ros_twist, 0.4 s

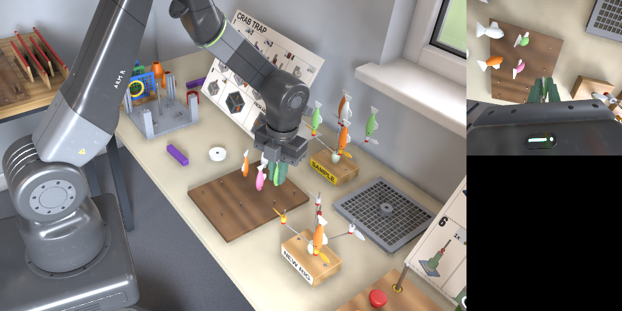R 534 26 877, 0 0 -100, 53 -85 0, 13. Base. Camera 168 -626 1548, 28 72 -64, 93 -36 1

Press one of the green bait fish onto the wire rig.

twist: {linear: {x: -0.002, y: -0.001, z: 0.096}, angular: {x: 0.00, y: 0.00, z: -0.07}}
gripper: {position: 0.000}
cmd_vel: {linear: {x: 0.000, y: 0.000}, angular: {z: 0.000}}
